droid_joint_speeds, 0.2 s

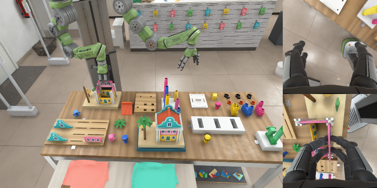R joints -32 -50 61 100 120 141 6, 302 -83 167, 8 -6 -100, -86 50 -10, 0, tips 18 -7 146, 18 7 146, -18 7 146, -18 -7 146. L joints 42 39 -9 87 109 160 158, 464 538 202, 0 0 -100, 0 -100 0, 126, tips 18 74 147, 18 -74 147, -18 -74 147, -18 74 147. Torso joints 838. Base. Camera 1361 -267 986, -67 30 -68, 44 90 -4

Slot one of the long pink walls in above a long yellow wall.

[0.00, 0.17, -0.38, 0.04, 0.24, -0.33, 0.26, 1.00, 0.000, 0.000, 0.000, 0.000, 0.000, 0.000, 0.000, 0.000, 0.000, 0.000, 0.000, 0.000, 0.00, 0.00, 0.00, 0.00, 0.00, 0.00, -0.01, 0.00, 0.000, 0.000, 0.000, 0.000, 0.000, 0.000, 0.000, 0.000, 0.000, 0.000, 0.000, 0.000, 0.000, 0.000, 0.000, 0.00]
